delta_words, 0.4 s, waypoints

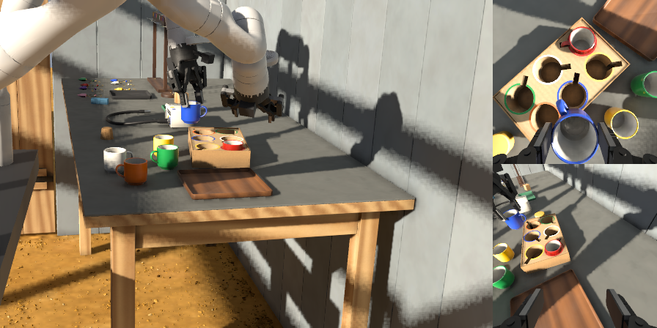R 33 318 1515, 9 64 76, 98 9 -18, 72. L -132 351 1830, 21 97 -15, -59 0 -80, 54. Camera 502, 1 28 96, 100 -5 0

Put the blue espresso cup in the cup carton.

R right 0 L right 28 down 9 near 17 cw 26 close 14
